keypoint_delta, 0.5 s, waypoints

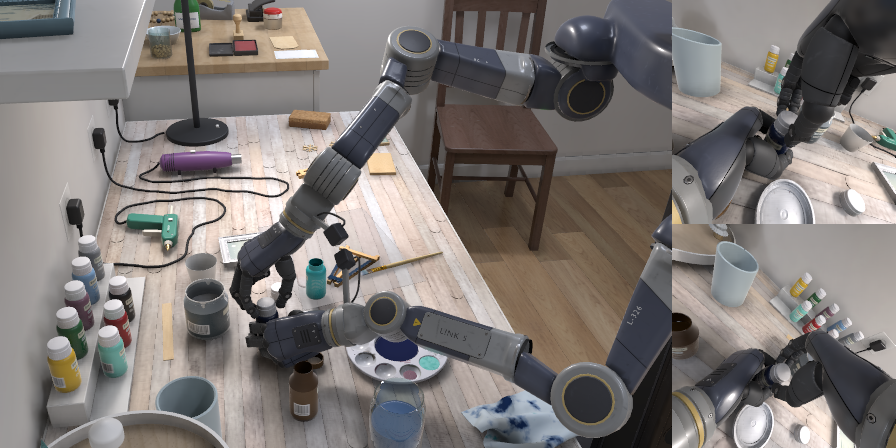R -100 677 846, 0 100 0, -94 0 -33, 29, tips 13 24 124, 24 68 126, 6 68 126, -10 43 56, -22 42 51. L -111 739 862, -53 53 66, 80 6 59, 0, tips 16 -38 121, 22 -52 122, 6 -53 122, -11 -45 58, -22 -41 52. Camera 768, 1 53 85, 100 -2 0

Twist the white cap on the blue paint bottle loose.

R500500500518501507483501495t501493500i500510500m500510499r500498508l501498506 L500500499500499501500499501t506459474i496521489m499516489r500502500l500500499
